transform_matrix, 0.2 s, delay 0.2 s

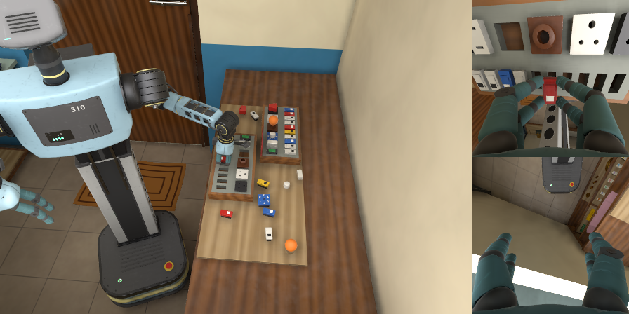R 379 -130 427, 0 0 -100, 0 100 0, 112, tips 19 -66 131, 19 66 131, -19 66 131, -19 -66 131. L 65 452 90, -14 -3 -99, 91 -41 -11, 15, tips 19 15 129, 19 -16 131, -19 -16 130, -19 15 130. Base. Camera 926 226 1132, -62 20 -76, 30 95 0
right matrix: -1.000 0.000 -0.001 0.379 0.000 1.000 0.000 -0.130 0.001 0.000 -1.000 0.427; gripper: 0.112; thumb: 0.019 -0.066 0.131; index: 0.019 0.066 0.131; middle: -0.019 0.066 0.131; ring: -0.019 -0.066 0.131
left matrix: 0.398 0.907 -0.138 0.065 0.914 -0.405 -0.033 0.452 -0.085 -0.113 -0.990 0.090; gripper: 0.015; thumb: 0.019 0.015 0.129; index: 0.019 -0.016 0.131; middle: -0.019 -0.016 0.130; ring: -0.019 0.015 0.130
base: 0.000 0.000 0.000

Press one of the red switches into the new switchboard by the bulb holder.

right matrix: -1.000 0.000 -0.001 0.380 0.000 1.000 0.000 -0.130 0.001 0.000 -1.000 0.427
left matrix: 0.398 0.907 -0.136 0.064 0.913 -0.406 -0.033 0.452 -0.085 -0.111 -0.990 0.081; gripper: 0.000; thumb: 0.019 -0.013 0.113; index: 0.019 0.028 0.098; middle: -0.019 0.027 0.097; ring: -0.019 -0.027 0.099
